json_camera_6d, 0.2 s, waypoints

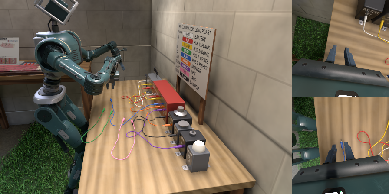R -241 -69 1340, -14 68 72, 95 -12 29, 26. L -190 -244 1680, 40 81 42, 17 39 -91, 26. Base. Camera 579, 1 -92 -40
{"right": {"position": [-0.241, -0.069, 1.340], "rotation": [-0.282, -0.727, 0.627, 0.949, -0.116, 0.293], "gripper": 0.026}, "left": {"position": [-0.190, -0.244, 1.680], "rotation": [0.903, -0.430, -0.020, 0.165, 0.390, -0.906], "gripper": 0.026}, "base": [0.000, 0.000, 0.000]}

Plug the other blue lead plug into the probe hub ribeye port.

{"right": {"position": [-0.241, -0.041, 1.348], "rotation": [-0.283, -0.726, 0.627, 0.949, -0.117, 0.293], "gripper": 0.026}, "left": {"position": [-0.190, -0.244, 1.680], "rotation": [0.900, -0.435, -0.013, 0.178, 0.395, -0.901], "gripper": 0.026}, "base": [0.000, 0.000, 0.001]}
